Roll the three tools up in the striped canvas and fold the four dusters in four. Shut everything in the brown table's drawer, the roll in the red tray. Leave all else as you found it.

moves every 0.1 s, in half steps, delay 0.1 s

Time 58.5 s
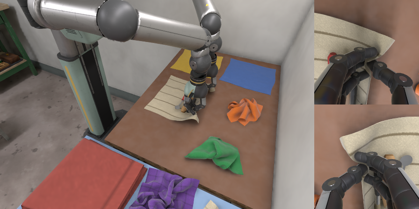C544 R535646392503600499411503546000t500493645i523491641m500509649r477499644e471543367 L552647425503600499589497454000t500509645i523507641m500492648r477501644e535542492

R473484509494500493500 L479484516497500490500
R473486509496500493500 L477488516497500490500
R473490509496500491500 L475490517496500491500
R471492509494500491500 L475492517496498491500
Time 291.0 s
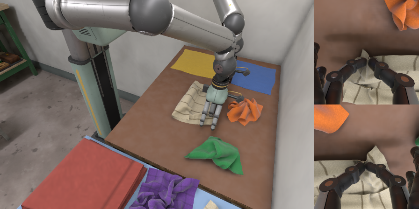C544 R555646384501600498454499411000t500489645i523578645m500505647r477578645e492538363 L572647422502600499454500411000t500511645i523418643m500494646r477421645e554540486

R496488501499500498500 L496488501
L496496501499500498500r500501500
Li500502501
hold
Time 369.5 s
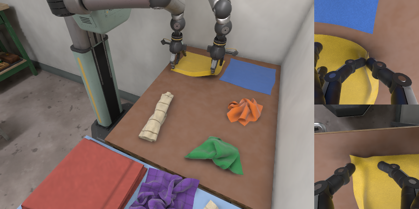C544 R523650487500600500546500589037t500472645i523603629m500526647r477603629e497543428 L572646462500600500455500411000t500508645i523422645m500492646r477423645e549537523

R499508498
hold
hold
R496498501
hold
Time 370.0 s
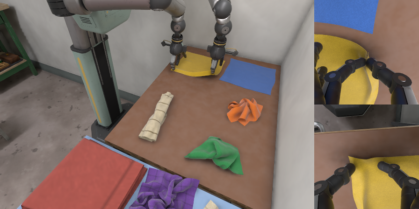C544 R523652487500600500546500589037t500472645i523603629m500526647r477603629e497545428 L572646462500600500455500411000t500508645i523422645m500492646r477423645e549537523

hold
R498500499
R498502499
R498504499
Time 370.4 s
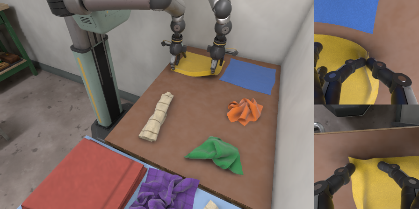C544 R523652487500600500546500589037t500472645i523603629m500526647r477603629e497545428 L572646462500600500455500411000t500508645i523422645m500492646r477423645e549537523

hold
R498502501
R498504501
hold
hold
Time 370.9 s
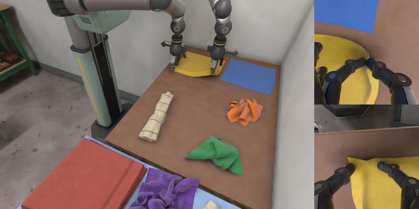C544 R523653487500600500546500589036t500472645i523603629m500525646r477603629e497546428 L572646462500600500455500411000t500508645i523422645m500492646r477423645e549537523

hold
Rt500503500m500497500
Rt500504500m500496500
Rt500504500
Rt500504500m500496500
R495504497t500504500
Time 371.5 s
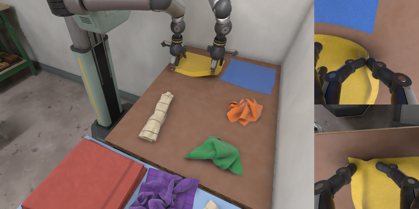C544 R523653487500600500546500589030t500475645i523603629m500523646r477603629e497546428 L572646462500600500455500411000t500508645i523422645m500492646r477423645e549537523

Rt500504501m500497501
Rt500504500m500497501
R497502497t500504500m500497501
Rt500505500m500496501 L498498501
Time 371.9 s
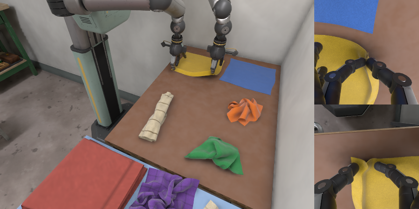C544 R523653487500600500546500589023t500479645i523603629m500520646r477603629e497546428 L572646462500600500455500411000t500508645i523422645m500492646r477423645e549537523

Rt500505500m500496501
Rt500505500m500496500
Rt500505500m500496500
Rt500505500m500496500
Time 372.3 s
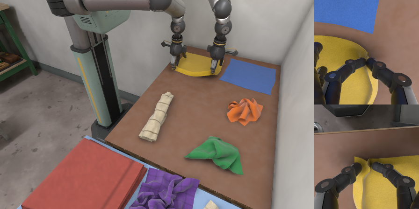C544 R523653487500600500546500589014t500484645i523603629m500516646r477603629e497546428 L572646462500600500455500411000t500508645i523422645m500492646r477423645e549537523

Rt500505500m500496501
Rt500505500m500496501
Rt500505500m500496501
R496504499t500505500m500496500
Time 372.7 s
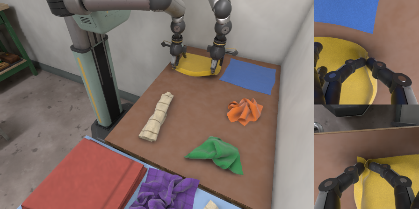C544 R523653487500600500546500589005t500489645i523603629m500511646r477603629e497546428 L572646462500600500455500411000t500508645i523422645m500492646r477423645e549537523

Rt500505500m500496500
Rt500506500m500495500
Rm500500501
R496504499t500505498m500495498
R498504499t500511494i500496504m500485493r500497502
Rt500517491i500494505m500476488r500494505
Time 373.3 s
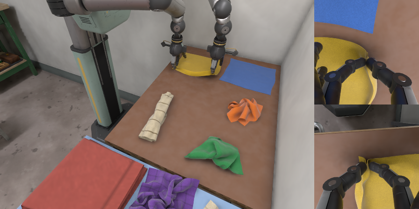C544 R523653487500600500546500589001t500492646i523603629m500510647r477603629e497545428 L572646462500600500455500411000t500508645i523422645m500492646r477423645e549537523

R496502499t500518491i500494505m500474487r500494505
R496502499t500518491i500494505r500494505
Ri500494505r500494505
Ri500493505r500493505
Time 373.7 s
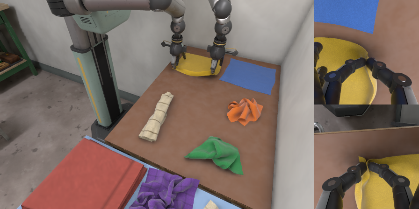C544 R523653487500600500546500589000t500492646i523596635m500509646r477596635e497545428 L572646462500600500455500411000t500508645i523422645m500492646r477423645e549537523

Ri500493505r500493505
hold
Ri500495503r500495503
R498504499i500497502
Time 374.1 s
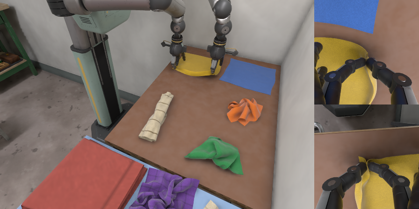C544 R523653487500600500546500589000t500492646i523589640m500509646r477589640e497545428 L572646462500600500455500411000t500508645i523422645m500492646r477423645e549537523

hold
Ri500498501r500497501
Ri500499500r500497502
R496502499i500499500r500497502
Ri500498501r500496502
Ri500496502r500499500
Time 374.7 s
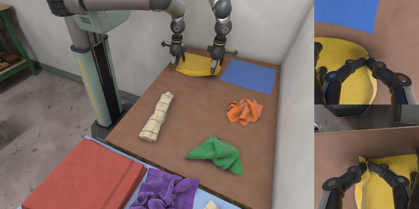C544 R523653487500600500546500589000t500492646i523585642m500509646r477583643e497545428 L572646462500600500455500411000t500508645i523422645m500492646r477423645e549537523

R498504499
Rr500499500
Ri500497501r500497501
hold
Ri500497501r500497501
R496502499i500498501
hold
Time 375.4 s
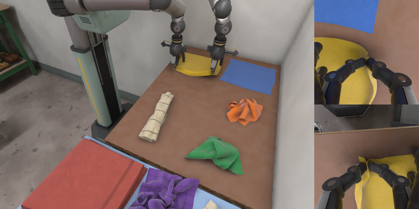C544 R523653487500600500546500589000t500492646i523579645m500509646r477578645e497546428 L572646462500600500455500411000t500508645i523422645m500492646r477423645e549537523

hold
R496496499 L498496499
R496488499 L497494497
R496476499 L494490493
R493468498 L494486493
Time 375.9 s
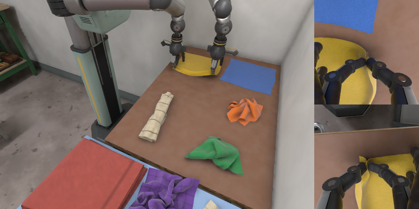C544 R523651487500600500546500589000t500492646i523578645m500509646r477578645e497545428 L572646462500600500455500411000t500508645i523422645m500492646r477423645e549537523

R493466496 L494484493500502500500
R491466496500502500500 L494484493
R493466496 L494482493
R491468496 L494480493
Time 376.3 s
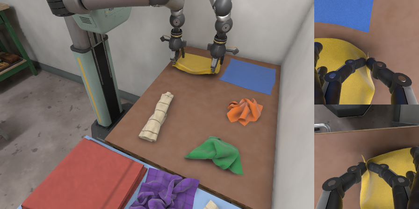C544 R522644486500600500546500589000t500492646i523578645m500509646r477578645e497541426 L571643460500600500454499411000t500508645i523422645m500492646r477423645e549535523

R491474496 L495482495
R493480496 L495486497
hold
hold
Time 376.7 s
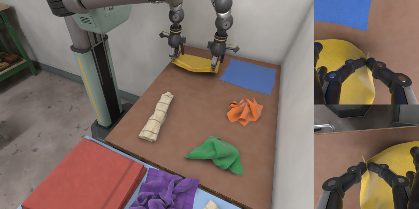C544 R521639486500600500546500589000t500492646i523578645m500509646r477578645e496537424 L571639459500600500454500411000t500508645i523422645m500492646r477423645e548533522

hold
R494490491498498501500 L495490495499498498500
R487478483498496499500 L493480489499496498500
R483468475499494498500 L490468484499494496500
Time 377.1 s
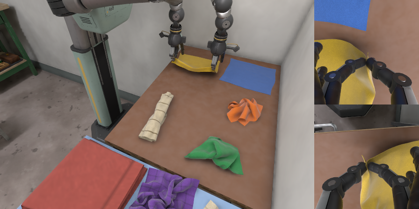C544 R520637484500600499545501589000t500492646i523578645m500509646r477578645e496537423 L571638459500600499455500411000t500508645i523422645m500492646r477423645e548533522

R483462467499492498500e487468464 L486460479498492494500
R483460465499492496500e485464465 L486458479498490494500
R482458463499492496500e480450470 L486458479497490495500
R482458463499490498500e476444471 L488458478497492495500
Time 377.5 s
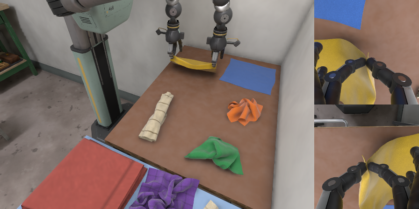C544 R517629477503600499540500592000t500492646i523578645m500509646r477578645e493530416 L568630454504600498461500408000t500508645i523422645m500492646r477423645e547529522

R482460463498490499500e475452469 L489460480499492496500
R482460463498492499500 L488458478499490496500
R482460463499492498500 L488460476498490494500
R482460461499492498500 L486460477498492494500
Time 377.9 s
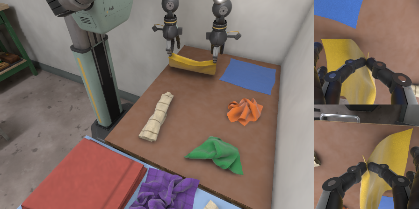C544 R514621469504600498534500594000t500492645i523578645m500509646r477578645e488519410 L567621450508600497467500405000t500508645i523422645m500492646r477423645e545524520

R482460461499492498500 L486460479499492496500
R484460461499490498500 L488460478499492496500
R484462461498490499500 L488460478499490496500
R484462461498492499500 L489460480499490496500
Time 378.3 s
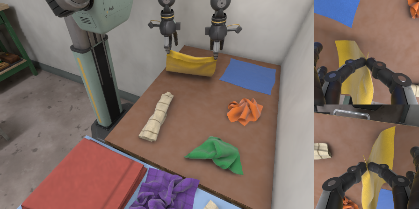C544 R510612461507600498527500596000t500492645i523578645m500509646r477578645e481513400 L564613444511599497473500404000t500508645i523422645m500492646r477423645e543520517

R484462463499492498500 L488462478499492496500e480472478
R484462461499490498500 L488462478499492496500e475464474
R484462461500492500500 L486462479499490496500e477472477
R484462461500492500500 L486462479498490494500e480480478
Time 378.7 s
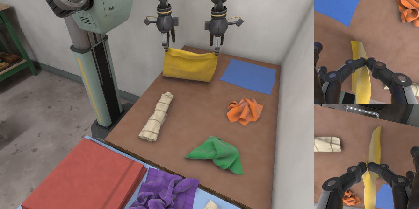C544 R507604452508600498520500598000t500492645i523578645m500509646r477578645e473508392 L562605440514599497480500402000t500508645i523422645m500492646r477423645e539514513

R484464461499490498500 L486464479498492494500e476476477
R484464461499490498500e451476469 L486462479498490494500e471470475
R482466461498490499500e451468478 L485464481498490494500e473476476
R486470469498492499500e457470484 L488470487499492496500
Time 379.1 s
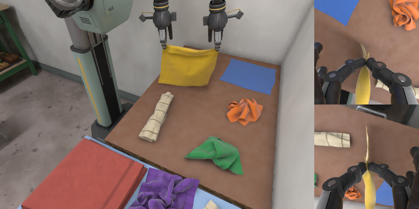C544 R504596443510600499513500599000t500492645i523578645m500509646r477578645e463503384 L560597435519598497488500401000t500508645i523422645m500492646r477423645e534507508

R491480480500496500500e466480490 L491480490499494496500
R497490490500498500500e482490494 L497490495
R498496499 L498496501
hold
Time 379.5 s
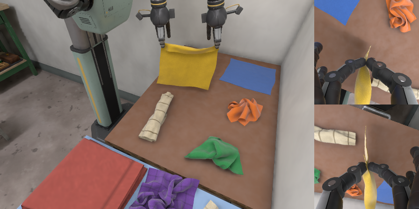C544 R503593438510599499509500600000t500492645i523578645m500509646r477578645e455499382 L558593432521598498491500400000t500508645i523422645m500492646r477423645e531505506

hold
hold
hold
R501498502 L499498504
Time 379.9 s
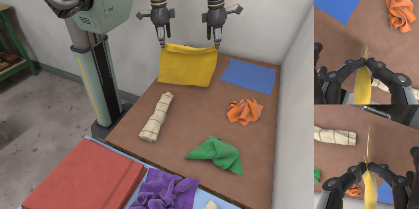C544 R503593439510599499510500600000t500492645i523578645m500509646r477578645e455498382 L558593433521598498491499400000t500508645i523422645m500492646r477423645e531505506

R501498504
L501500504
hold
L499498502
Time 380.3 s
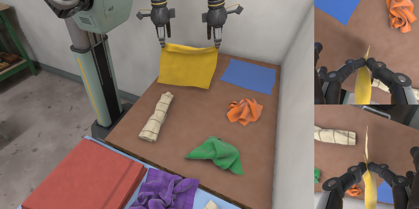C544 R503593439510599499510500600000t500492645i523578645m500509646r477578645e455498382 L559593433521598498491499400000t500508645i523422645m500492646r477423645e531505506

hold
hold
hold
hold
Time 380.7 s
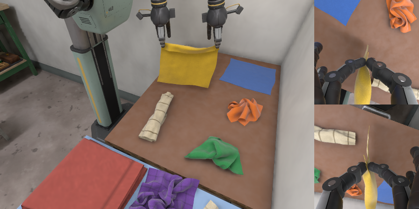C544 R503593439510599499510500600000t500492645i523578645m500509646r477578645e455498382 L559593433521598498491499400000t500508645i523422645m500492646r477423645e531505506

hold
hold
hold
hold
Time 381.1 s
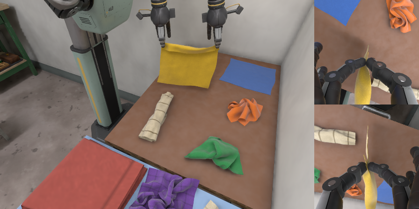C544 R503593439510599499510500600000t500492645i523578645m500509646r477578645e455498382 L559593433521598498491499400000t500508645i523422645m500492646r477423645e531505506

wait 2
R499506504 L499506504
R498514507 L498514507
R499520513 L500520515501500502500
R501522520501500502500 L502522522
R501520529 L503520528501500502500
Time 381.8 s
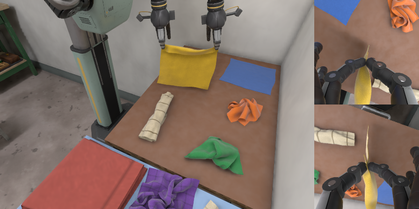C544 R503595440510599499510500600000t500492645i523578645m500509646r477578645e457500383 L559596434520598498491500400000t500508645i523422645m500492646r477423645e532506507

R502518532501500502500 L502518531501500502500
R502520531 L502518531499500504500
R501520529501500502500 L501520529499500504500
R501522527 L501522529502500506500
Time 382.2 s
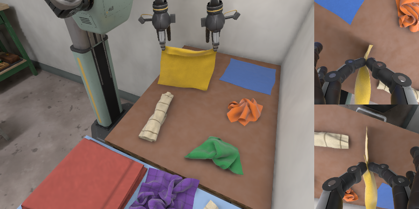C544 R504600446509600499510500600000t500492645i523578645m500509646r477578645e464502387 L560601440518598498491500400000t500508645i523422645m500492646r477423645e536508512

R501522527501500502500 L501522527502500506500
R500522525 L500524525
R500524525501500502500 L500524525499500504500
R500524525e525510525 L503522526500500506500
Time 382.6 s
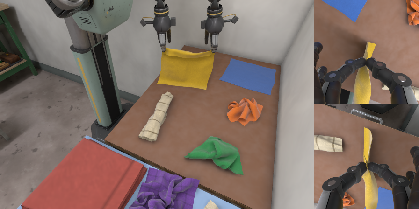C544 R504605452507600499510500600000t500492645i523578645m500509646r477578645e470505391 L560606446515599498491500400000t500508645i523422645m500492646r477423645e539511517

R501524527 L503522526502500506500
R500522525501498502500 L501524527501500504500
R500522525 L500524525501500504500
R502522524501500502500 L500522525501500504500
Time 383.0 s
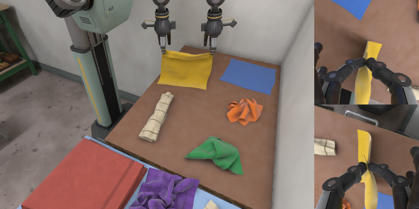C544 R505611457505600499509500600000t500492645i523578645m500509646r477578645e475507396 L561612451511599499491500400000t500508645i523422645m500492646r477423645e542514521

R500524525 L500522525501500504500
R500524525501500502500 L500522525
R500524525 L500524525499500504500
R500522525501500502500 L500524525
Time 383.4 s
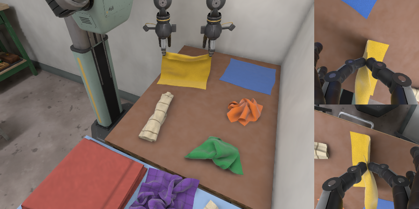C544 R505616463503600500510500600000t500492645i523578645m500509646r477578645e480511401 L561617457508600499491500400000t500508645i523422645m500492646r477423645e544516525

R500522523501500502500 L502524524501500504500
R500524523501500504500 L500522525501500504500
R502524522 L500522523
R499518519 L501518518501500502500
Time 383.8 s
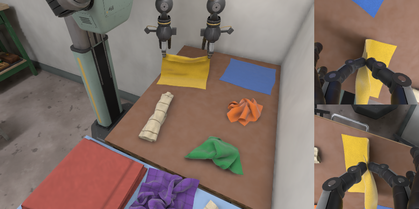C544 R506622468501600500510500600000t500492645i523578645m500509646r477578645e485516406 L562623462505600499491500400000t500508645i523422645m500492646r477423645e546520529

R500512515500500500500 L500512515
L498504507
R496500501
R496500499500500500500
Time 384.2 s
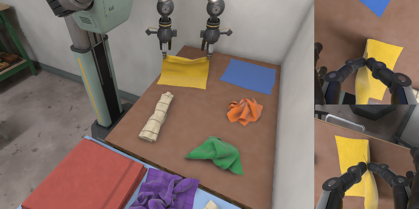C544 R506625471500600500510500600000t500492645i523578645m500509646r477578645e487518409 L562626465504600499491500400000t500508645i523422645m500492646r477423645e547521532

hold
hold
hold
R498498499 L498498499
L497498497
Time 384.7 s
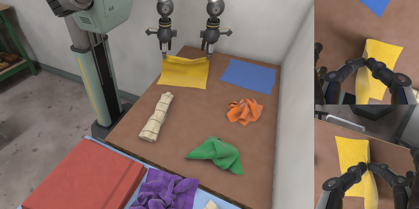C544 R506625471500600500510500600000t500492645i523578645m500509646r477578645e487518409 L562626465504600499491500400000t500508645i523422645m500492646r477423645e547521532

hold
hold
hold
R497502505 L497500503500502500500
R499506511500502500500 L498500507501504502500
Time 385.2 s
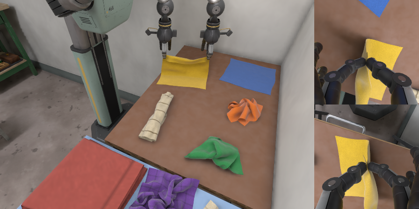C544 R506625471500600500510500600000t500492645i523578645m500509646r477578645e487518409 L562626465504600499491500400000t500508645i523422645m500492646r477423645e547521531

R501510518500506500500 L498502509501504502500
R500514525500508500500 L499502511501506502500
R500516523500510500500e511508526 L496504509501510502500
R499516519500510500500e509510520 L495506505501510502500e499498496
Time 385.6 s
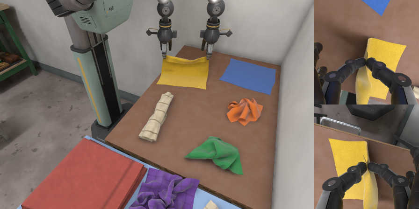C544 R506628475500600500514500599000t500492645i523578645m500509646r477578645e489520413 L562627467502600500486500401000t500508645i523422645m500492646r477423645e547522533

R497514511500508500500 L496506499501508504500
R496514499499506498500 L496506491501506502500
R495510487 L493506481501504502500
R491506482 L489506474500502500500
